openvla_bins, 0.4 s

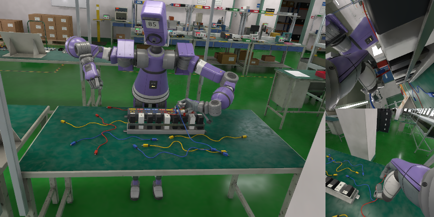R -313 -104 1234, 34 79 52, 13 51 -85, 9, tips 18 30 106, 18 64 108, 6 43 74, -10 40 66. L 68 8 1352, -95 24 -18, 28 47 -84, 2, tips 17 -34 107, 18 -57 109, 7 -45 63, -10 -43 56. Base. Camera 692, 7 -91 -40

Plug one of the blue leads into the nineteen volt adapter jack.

128 128 128 128 128 128 23 128 128 128 128 128 128 128 128 128 128 128 128 128 131 124 114 132 119 0 128 128 128 128 128 128 128 128 128 128 128 128 128 128 128
